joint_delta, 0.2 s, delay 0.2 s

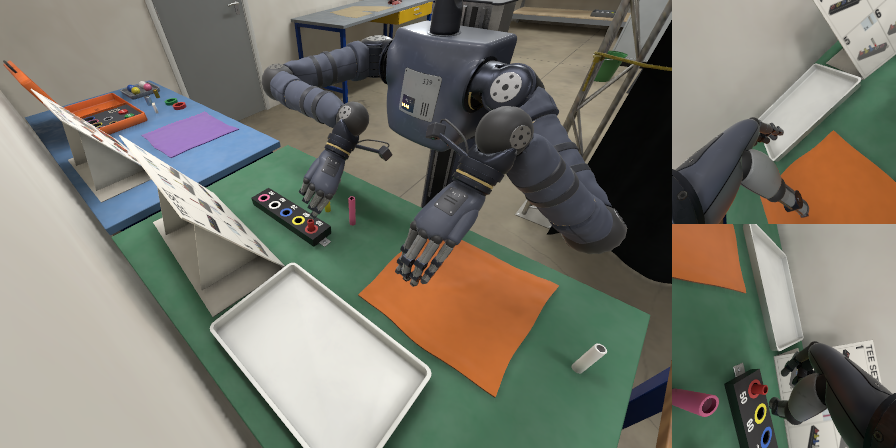R joints 89 11 -92 107 -136 87 -132, 514 51 924, 30 -35 -89, 76 65 0, 21, tips 15 21 124, 15 72 126, 7 43 74, -10 40 66, -22 39 60. L joints 32 56 -2 124 58 -102 29, 474 350 987, 0 0 -100, -100 0 0, 96, tips 15 12 123, 21 -106 124, 4 -106 125, -13 -107 122, -28 -104 102. Torso joints 619. Base. Camera 794 553 1401, -40 -61 -68, -80 60 -6

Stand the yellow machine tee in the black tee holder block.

R475563588491613416479500t500500500i500500500m500500500r500500500l500500500 L500500500500500499500500 B500500500
